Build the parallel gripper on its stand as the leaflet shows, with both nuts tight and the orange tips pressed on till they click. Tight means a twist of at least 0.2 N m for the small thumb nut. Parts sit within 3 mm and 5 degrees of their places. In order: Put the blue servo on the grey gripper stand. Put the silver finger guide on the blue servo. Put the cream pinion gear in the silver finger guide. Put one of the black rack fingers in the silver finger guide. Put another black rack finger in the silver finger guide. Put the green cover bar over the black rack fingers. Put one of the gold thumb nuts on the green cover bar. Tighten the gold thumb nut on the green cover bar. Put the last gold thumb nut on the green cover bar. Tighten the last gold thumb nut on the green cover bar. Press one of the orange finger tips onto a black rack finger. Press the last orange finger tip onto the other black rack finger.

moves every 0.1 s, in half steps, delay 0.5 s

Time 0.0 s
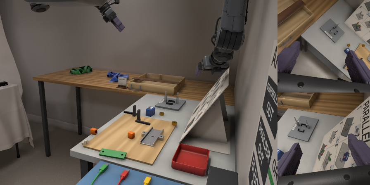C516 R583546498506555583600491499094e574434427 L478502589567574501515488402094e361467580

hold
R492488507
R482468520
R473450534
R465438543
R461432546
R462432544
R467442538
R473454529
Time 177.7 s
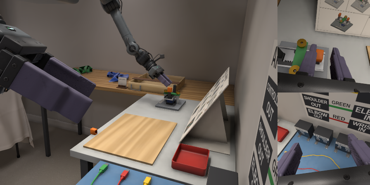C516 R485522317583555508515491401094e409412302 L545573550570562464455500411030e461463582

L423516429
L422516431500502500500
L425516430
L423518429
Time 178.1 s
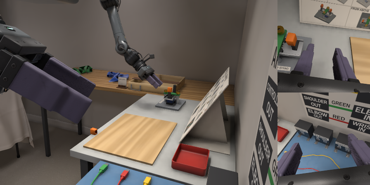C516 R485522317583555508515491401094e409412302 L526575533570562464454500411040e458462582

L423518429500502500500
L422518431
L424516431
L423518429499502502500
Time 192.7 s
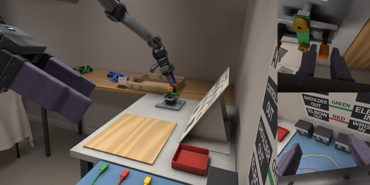C516 R485522317583555507515491401094e409412302 L559582576545587478544500590030e468477574

L469428514500500500540e528352515
L472440509498502499540e545366499
L475452511
L485476504
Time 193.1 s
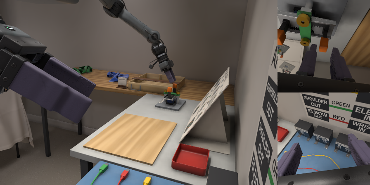C516 R485522317583555508515491401094e409412302 L555570578545587479543500590040e464463581

hold
L500500500
hold
hold
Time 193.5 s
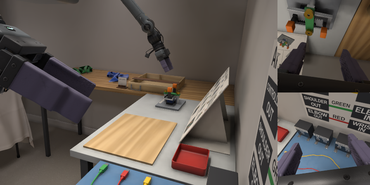C516 R485522317583555508515491401094e409412302 L548556581545587478544500590070e471436581

hold
hold
hold
hold
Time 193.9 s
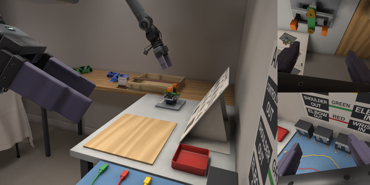C516 R485522317583555507515491401094e409412302 L548555581545586478544500590094e472434581

hold
hold
hold
hold
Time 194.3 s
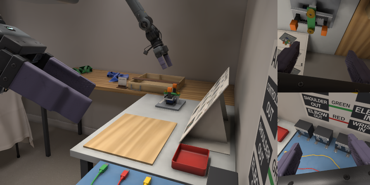C516 R485522317583555507515491401094e409412302 L548555581545586478544500590094e471434581

hold
hold
hold
hold
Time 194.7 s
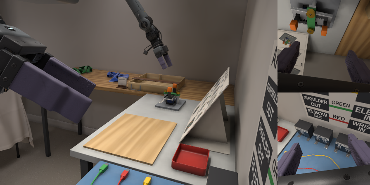C516 R485522317583555507515491401094e409412302 L548555581545586478544500590094e471434581

done
